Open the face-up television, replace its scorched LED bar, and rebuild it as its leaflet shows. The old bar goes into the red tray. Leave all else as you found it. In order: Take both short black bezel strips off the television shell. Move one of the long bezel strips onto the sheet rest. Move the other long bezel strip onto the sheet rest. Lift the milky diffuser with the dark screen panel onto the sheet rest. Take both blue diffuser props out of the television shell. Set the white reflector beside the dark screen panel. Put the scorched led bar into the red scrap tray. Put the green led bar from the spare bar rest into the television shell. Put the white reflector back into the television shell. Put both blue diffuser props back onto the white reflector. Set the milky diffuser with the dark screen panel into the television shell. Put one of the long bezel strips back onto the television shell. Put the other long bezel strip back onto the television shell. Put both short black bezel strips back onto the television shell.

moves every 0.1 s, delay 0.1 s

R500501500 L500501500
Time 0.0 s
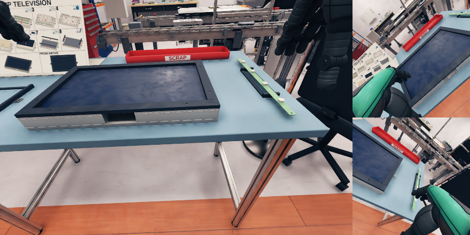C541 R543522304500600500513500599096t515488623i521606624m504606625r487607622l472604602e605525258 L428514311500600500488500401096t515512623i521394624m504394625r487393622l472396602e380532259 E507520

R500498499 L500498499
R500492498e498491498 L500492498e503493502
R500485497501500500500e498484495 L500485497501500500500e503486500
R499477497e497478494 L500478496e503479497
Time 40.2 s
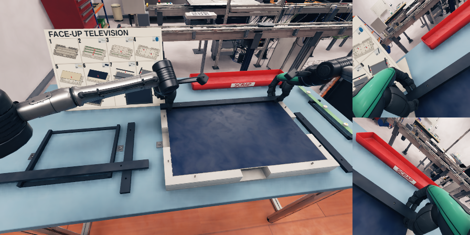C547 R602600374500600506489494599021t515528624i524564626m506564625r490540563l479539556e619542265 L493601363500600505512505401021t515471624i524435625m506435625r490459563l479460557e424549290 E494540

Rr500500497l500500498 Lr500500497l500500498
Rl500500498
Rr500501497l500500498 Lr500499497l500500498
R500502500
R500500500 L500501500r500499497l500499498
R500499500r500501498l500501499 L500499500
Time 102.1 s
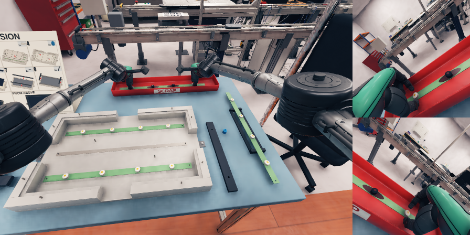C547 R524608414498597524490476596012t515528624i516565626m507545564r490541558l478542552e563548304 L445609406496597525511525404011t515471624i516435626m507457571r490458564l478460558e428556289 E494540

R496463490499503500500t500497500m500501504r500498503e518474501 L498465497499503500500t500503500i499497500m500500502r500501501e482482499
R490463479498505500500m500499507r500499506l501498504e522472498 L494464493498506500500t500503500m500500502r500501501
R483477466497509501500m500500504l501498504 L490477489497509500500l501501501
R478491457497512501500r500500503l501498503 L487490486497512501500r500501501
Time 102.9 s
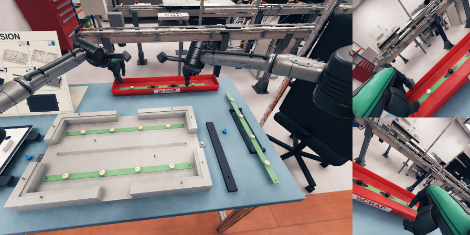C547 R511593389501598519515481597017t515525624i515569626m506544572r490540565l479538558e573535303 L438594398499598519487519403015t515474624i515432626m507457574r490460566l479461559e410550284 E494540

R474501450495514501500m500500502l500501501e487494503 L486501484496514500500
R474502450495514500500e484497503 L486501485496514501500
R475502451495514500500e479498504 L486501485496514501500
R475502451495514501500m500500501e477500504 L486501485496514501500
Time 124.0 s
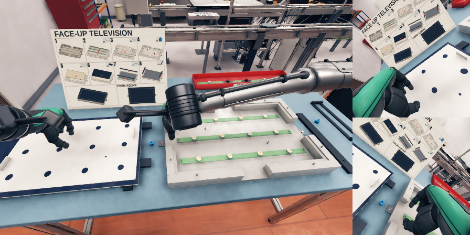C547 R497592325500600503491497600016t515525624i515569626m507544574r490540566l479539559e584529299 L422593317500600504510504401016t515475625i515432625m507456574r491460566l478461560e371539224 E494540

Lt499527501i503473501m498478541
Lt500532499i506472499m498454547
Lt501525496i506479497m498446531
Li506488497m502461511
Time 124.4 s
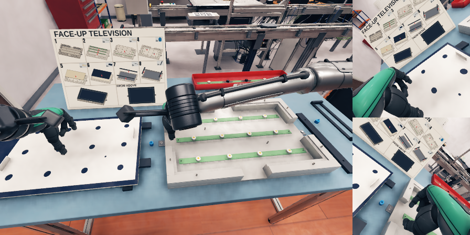C547 R497592325500600503491497600016t515525624i515569626m507544574r490540566l479539559e584529299 L422593317500600504510504401074t515503625i519402626m504428621r491460566l478461560e371539224 E494540

Lm502476500
Lm502489500
hold
hold
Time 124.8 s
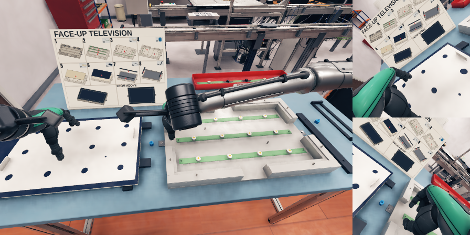C547 R497592325500600503491497600016t515525624i515569626m507544574r490540566l479539559e584529299 L422593317500600504510504401096t515512623i523397625m506395625r491460566l478461560e371539224 E494540

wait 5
Rt500494501i501507501m499500506
Rt500482502i501518502m498504524
Rt500470501i504527501m497534546
Rt500469498i507529498m500556544
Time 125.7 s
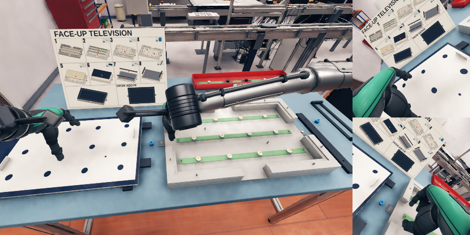C547 R497592325500600503491497600033t515515626i516581628m504544589r490540566l479539559e584529299 L422593317500600504510504401096t515512623i523397625m506394625r491460566l478461560e371539224 E494540

Rt500479497m502553526
Ri505510497m501535505
Rt500496499m501515500
Rm500507500
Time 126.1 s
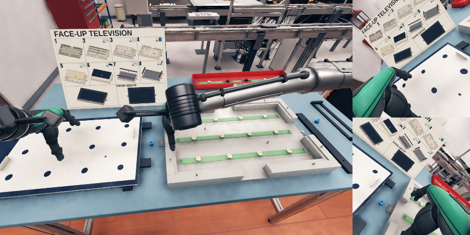C547 R497592325500600503491497600096t515489623i522603625m506599626r490540566l479539559e584529299 L422593317500600504510504401096t515512623i523397625m506394625r491460566l478461560e371539224 E494540

Rm500503500
hold
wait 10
R497501501500495500500t500503501i500498500m500496500 L495501498500505500500t500490502i500504501m500504500
R493501502500491500500t500509501i500492500m500490500 L491501497500509500500t500484502i500509501m500509500
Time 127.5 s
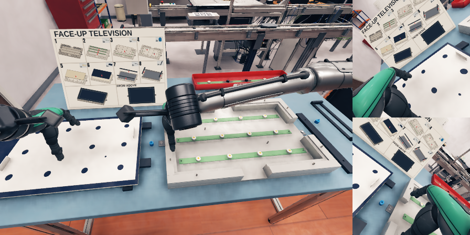C547 R497592325500600503491497600096t515488623i524602625m506606625r490540566l479539559e584529299 L422593317500600504510504401096t515512623i523396625m506394625r491460566l478461560e371539224 E494540

R491501502500488500500t500511501i500491500m500488500 L487501496500512500500t500483501i500511500m500512500
R491501502500487500500t500512501m500488500 L487502496499513500500t499487500m500512500
R491501502500486500500t500511500i500493499m500488500 L486502496499514500500t499488500m500512500
R490501502500486500500t500512500i500490500m500488500 L487501496500514500500t500487500i501504499m500512500
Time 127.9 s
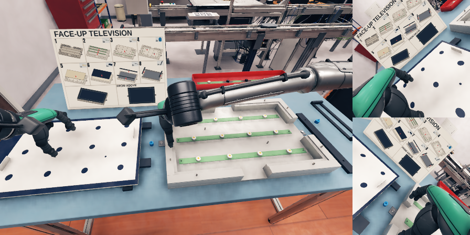C547 R494592326500600503476497597080t515499624i523592626m506594625r490540566l479539559e585530299 L417593316500600503494503400072t515495624i523409627m506406625r491460566l478461560e371535218 E494540

R490501503500486500500t500511500i500490500m500488500 L486501496500514500500t500484500i501510500m500512500
R490501503500486500500t500511500i500489500m500488500 L486501495499514500500i500512500m500512500
R491501502500486500500t500510500i500489500m500488500e501496499 L486501496499514500500t500491500i500511500m500512500
R491501502500486500500t500510500i500488500m500488500e501494499 L486501496500514500500t500492500i500512500m500512500
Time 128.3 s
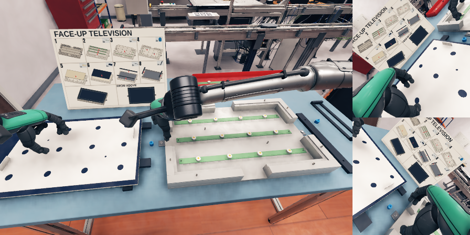C547 R489592327500600503454497589050t515514625i523579626m506578625r490540566l479539559e585530298 L410593314500600502472502404042t515478624i524419626m506422625r491460566l478461560e372531213 E494540

R490501502499486500500t500509500i500487500m500488500 L486502496500514500500t500497500i500512500m500512500
R490501503499487500500t500510500i500494500m500495500 L486501495500514500500t500498500i500512500m500505500
R490501502500487500500t500506500i500497500 L487501496500514500500t500498500i500506500m500504500
R491500503500486501500t501504499i500496499m500497499r500500499 L487501496500514500500t500499500i500501500
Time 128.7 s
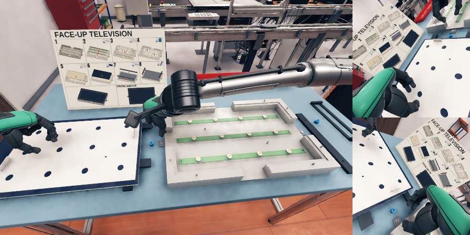C547 R486593328500600502439498580028t515523625i524567626m506566625r490540566l479539559e584529299 L405593312500600502456502410025t515473624i524431626m506434625r491460566l478461560e372531211 E494540

R491501503500486501500t500501500i500497500m500498500r499500500 L487501496500514500500t501494499i500502499m500504499r500500498l501500499
R491501503500487500500t500502500m500499500 L486501496500514500500t500499500i500502500m500501500r499500500l501500500
R490501502500487500500t500506499i500498499m500499499r500500499l500500499 L486501496499514500500t500496499i500504499m500502499r500500499l500500499
R490500502500486500500t500501500i500499500m500499500r500500501l501500500 L486501496499514500500t500501500i500501500m500499500r500500501l500500501
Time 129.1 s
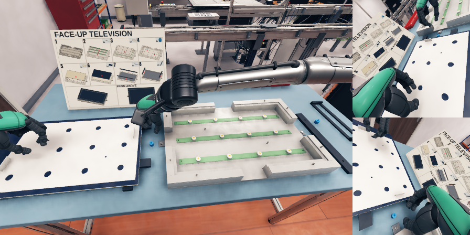C547 R481593329500600502423498564022t515528624i524564626m506565625r490540566l479539559e583530299 L399593310501600502437502422019t515470624i524435625m506437625r490460565l479461559e372531212 E494540

R490501502500486500500t500501500i500501500m500499500 L486501496500514501500
R491501503500486500500m500500501r500500501l500500501 L486501496500513501500
R491501503499486500500i500501500 L486501496500513500500
R491501502499486500500e492499503 L486501496499514500500
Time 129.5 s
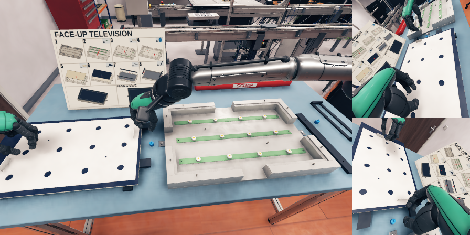C547 R478593330500600502413499550020t515530624i524564626m506564625r490540566l479539559e581530300 L394593309500600502425501434019t515470624i524436625m506436625r490460566l479461560e372532213 E494540

R490501502500487500500 L486501496499514500500
R490501503500487500500 L486501496500513500500
R490501502500486500500 L485500497500513501500
R491501503500486500500 L486500496500514501500
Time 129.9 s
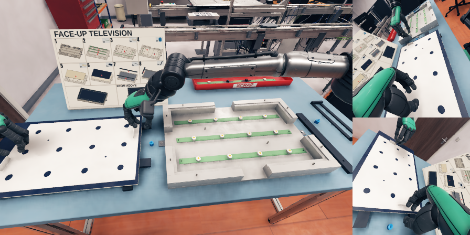C547 R473592331500600501404500529020t515530624i524564625m506564626r490540566l478539560e576532302 L387593307500600501412501452019t515470624i524436625m506436625r490460566l479461560e371535217 E494540

R491501502500486500500 L486501496500514501500
R491501503500486500500 L486502496499513500500
R490501502500486500500 L486501496499513500500
R490502503500487500500 L486501496499514500500
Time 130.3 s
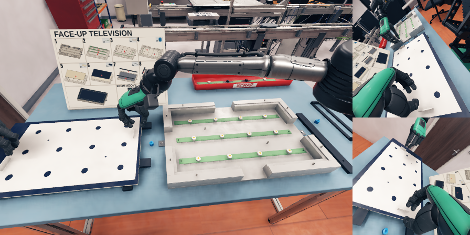C547 R469592333500600501400500509020t515530624i524564625m506564626r490540566l478539560e571536303 L381593305500600501405500470019t515470624i524436625m506436625r490460566l479461560e371537221 E494540

R491504503500487500500 L486504496500513501500
R492508502500488500500 L488508497500511501500
R495516501500493500500e490507501 L492517498500507501500
R498523500e496507500 L498523499
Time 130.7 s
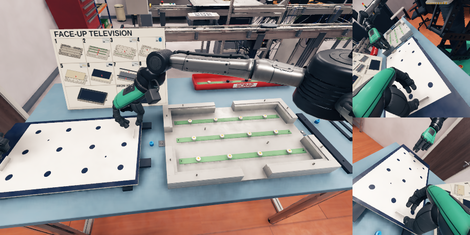C547 R466594333500600501400500493020t515530624i524564625m506564626r490540566l478539560e566539304 L376594304499600501401500486019t515470624i524436625m506436625r490460566l479461560e371539225 E494540

R500517500 L500517499
R501508500500500500500 L500507500
hold
hold
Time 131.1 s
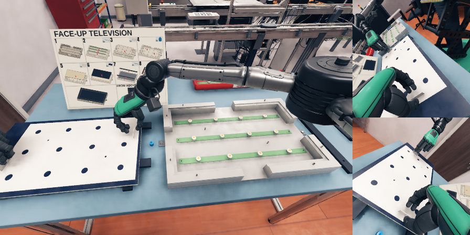C547 R465600334500600500400500491020t515530624i524564625m506564626r490540566l478539560e565542304 L375600304499600501401499488019t515470624i524436625m506436625r490460566l479461560e371540226 E494540

R500506500 L501507500
R500511500 L501512500499500499500
R500513500 L501513500
R500510500 L500510500500500500500
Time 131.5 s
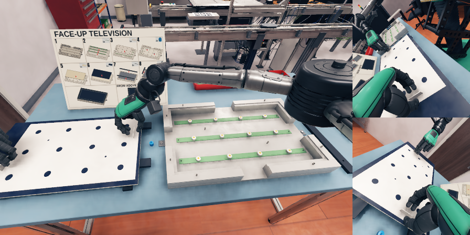C547 R465603334500600500400500491020t515530624i524564625m506564626r490540566l478539560e564544304 L376604304500600500401500488019t515470624i524436625m506436625r490460566l479461560e372541227 E494540

R500506500 L500506500
L500503499
hold
Rt500503500i500497500m500497500 Lt500499500i500502500m500502500
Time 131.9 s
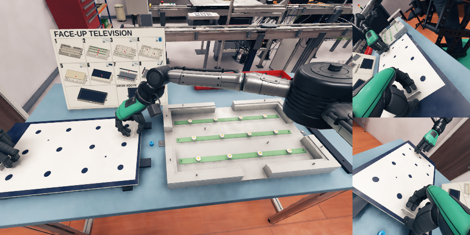C547 R465604334500600501400500491020t515530624i524564625m506564626r490540566l478539560e564544304 L376605304499600500401499488019t515470624i524436625m506436625r490460566l479461560e372542227 E494540

Rt500505500i500495500m500495500 Lt500496500i500504500m500504500
Ri500495500m500494500
Rt500504500i500495500m500494500 Li500504500m500504500
Rt500504500i500495500m500494500 Lt500497500i500504500m500504500
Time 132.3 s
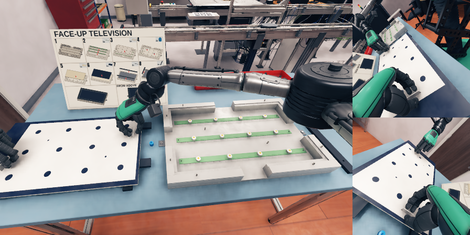C547 R465604334500600501400500491010t515534624i524560626m506559626r490540566l478539560e564544304 L376605304499600500401499488012t515467624i524440625m506439625r490460566l479461560e372542227 E494540

Rt500504500i500494500m500494500 Lt500497500i500504500m500504500
Rt500504500i500494500m500494500 Li500505500m500504500
Rt500504500i500494500 Lt499497500i500505500m500504500
Rm500500499 Lt499497500i500505500m500504500
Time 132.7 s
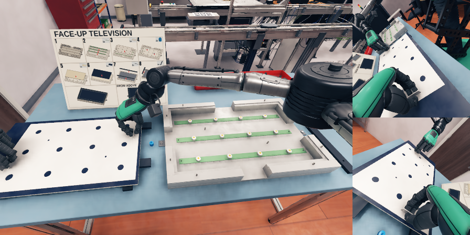C547 R465604334500600501400500491000t515538625i524553626m506553626r490540566l478539560e564544304 L376605304499600500401499488004t515464624i524445625m506445625r490460566l479461560e372542227 E494540

Rt500506498i499497498m500496497r500500499l501500499 Lt500497500i500505500m500505500
R501502500t501511496i498495497m499493496r500500497l501500497 Lt500496501i499500500m501500500
Rt502515494i498493496m499491496 Lt500496500
Rm499491496r500500497 Lt500497499i499504499m500502499l500500499
